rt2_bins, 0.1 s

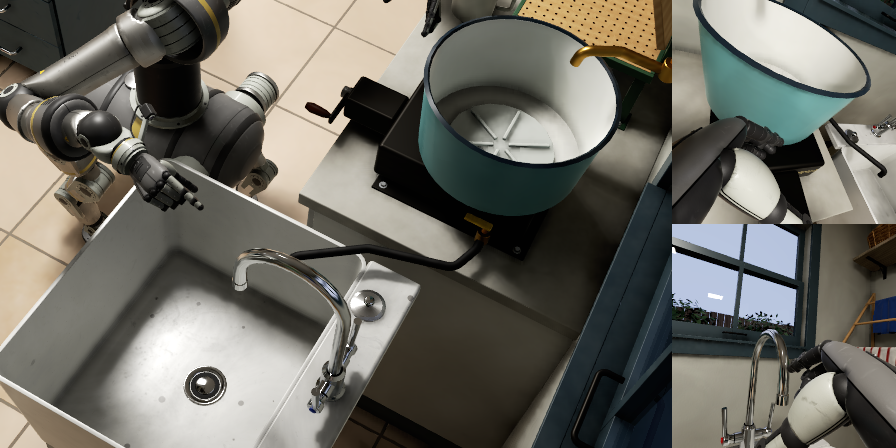R 462 -521 568, 83 19 -52, 52 -60 61, 61, tips 13 -11 103, 13 89 104, 5 37 63, -8 34 56, -18 33 50. L 578 60 569, -21 -84 -50, -94 3 35, 81, tips 13 10 103, 18 -89 104, 3 -89 105, -11 -90 102, -24 -88 86. Camera 992 -1265 1896, -19 52 -84, 88 47 9

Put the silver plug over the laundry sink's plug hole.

0 148 136 127 113 124 138 63 128 128 128 128 128 128 128 128 128 128 128 128 128 128 128 128 128 128 128 128 128 0 128 128 128 128 128 128 128 128 128 128 128 128 128 128 128
